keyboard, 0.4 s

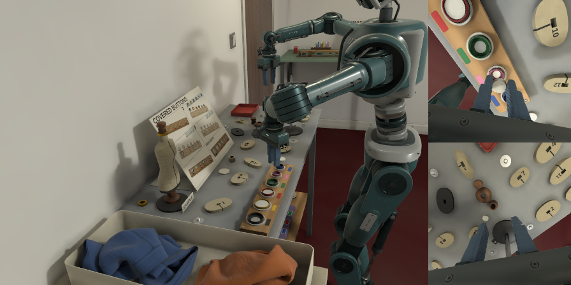R 232 447 1687, -1 100 0, 80 0 61, 38. L 168 584 1124, 0 100 0, -45 0 89, 22. Base. Camera 661, -3 40 91, 100 8 0

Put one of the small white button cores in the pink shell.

L> d2 f12 s2 x22
